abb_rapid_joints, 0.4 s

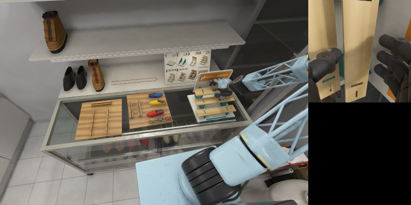R joints 79 47 40 121 0 -5 -53, 605 -399 1089, 60 -3 -80, 80 -3 60, 61, tips 0 -44 176, 30 41 178, 0 41 178, -30 41 178. Torso joints 727. Base. Head -12 53. Camera 12 187 1870, 59 -12 -80, -20 -98 0
MoveAbsJ [78.5,47.1,40.0,121.2,0.0,-5.3,-52.9], vmax, fine, tool0;
g_MoveTo 61.5;
Set_thumb [0.0,-43.5,175.7];
Set_index [30.3,40.7,178.2];
Set_middle [0.0,41.3,178.3];
Set_ring [-30.3,40.6,178.2];
Set_torso [727.4];
Set_base [0.0,0.0,0.0];
Set_head [-11.8,53.3];

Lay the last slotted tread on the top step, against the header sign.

MoveAbsJ [82.6,49.5,43.9,121.8,-2.1,-7.4,-53.6], vmax, fine, tool0;
g_MoveTo 62.0;
Set_thumb [0.0,-43.1,175.8];
Set_index [30.3,40.9,178.2];
Set_middle [0.0,40.8,178.4];
Set_ring [-30.3,40.8,178.3];
